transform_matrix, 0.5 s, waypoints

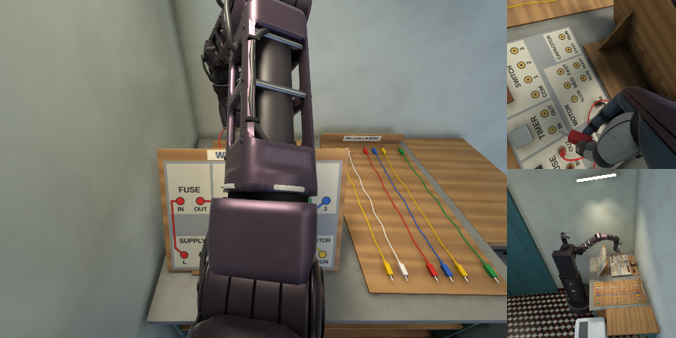R 215 -644 219, 23 -48 -84, -49 69 -53, 2, tips 13 28 104, 14 47 106, 6 38 53, -9 35 47, -18 35 43. Base. Head -80 42. Camera 64 -86 573, 13 -73 -67, -98 -17 0
matrix: -0.837 -0.495 0.234 0.215 -0.542 0.688 -0.483 -0.644 0.078 -0.531 -0.844 0.219; gripper: 0.002; thumb: 0.013 0.028 0.104; index: 0.014 0.047 0.106; middle: 0.006 0.038 0.053; ring: -0.009 0.035 0.047; little: -0.018 0.035 0.043
base: 0.000 0.000 0.000
head: -1.396 0.734

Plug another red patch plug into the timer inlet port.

matrix: -0.856 -0.227 0.465 0.285 -0.459 0.748 -0.479 -0.610 -0.239 -0.623 -0.745 0.261; gripper: 0.000; thumb: 0.015 0.043 0.099; index: 0.016 0.032 0.100; middle: 0.006 0.038 0.052; little: -0.018 0.034 0.044
